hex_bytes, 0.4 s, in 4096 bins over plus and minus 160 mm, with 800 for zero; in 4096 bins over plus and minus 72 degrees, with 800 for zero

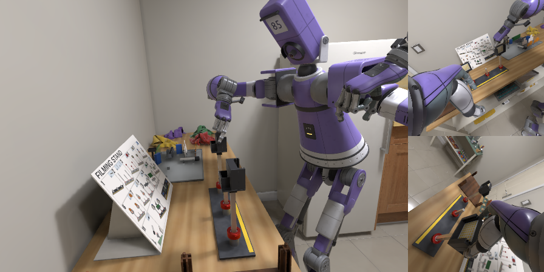R 43 227 849, -36 93 -1, 5 1 -100, 52, tips 15 1 125, 15 93 127, 6 44 63, -10 43 56. L 381 120 568, 1 97 25, 100 0 -6, 29, tips 15 -16 124, 15 -78 125, 7 -43 74, -10 -40 66. Base. Camera 1283, -2 25 97, 100 6 0

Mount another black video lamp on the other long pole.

80780281F8008008009997F576A7FD7FD8687EF800800800800800800800800800800800800B17800800800800800800800800800800800800800800800
